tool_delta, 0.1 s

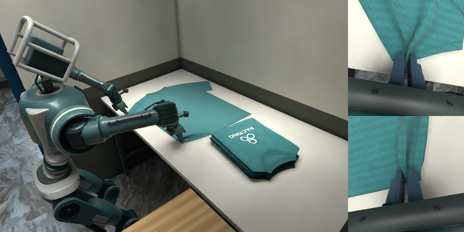R -35 824 1074, 27 94 21, 58 1 -81, 8. L -374 823 1363, 28 94 18, 57 -1 -82, 7. Base. Camera 1640, -5 53 84, 100 9 0

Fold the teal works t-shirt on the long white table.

R498500501500499500501 L498499501501499500501 B500500500
